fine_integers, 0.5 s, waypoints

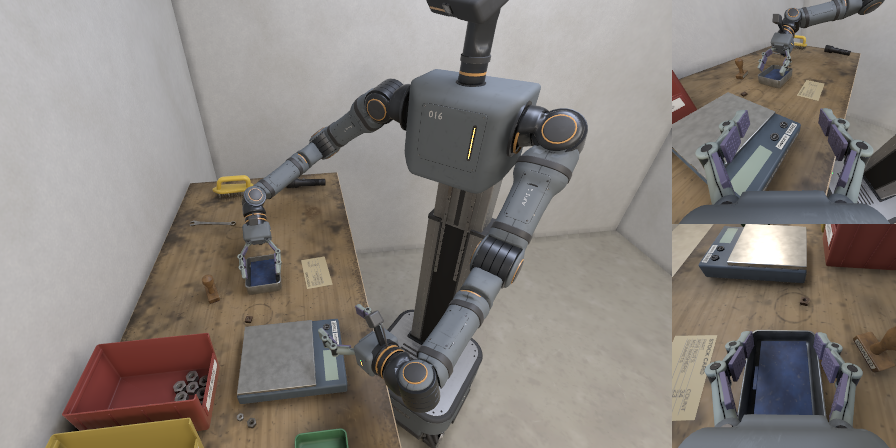R 506 -337 56, 53 62 -57, 76 -65 -1, 80. L 543 -16 123, -25 -94 -24, -97 25 3, 90. Camera 935 306 766, -62 -52 -59, -63 78 -3
50559,-33727,5570,-22608,-10257,-11735,8041,54277,-1588,12345,11813,-14926,8891,9038

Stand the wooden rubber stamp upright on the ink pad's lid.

51441,-35078,9527,-22734,-10363,-11659,7340,54288,-1603,12344,11792,-14921,8900,9038
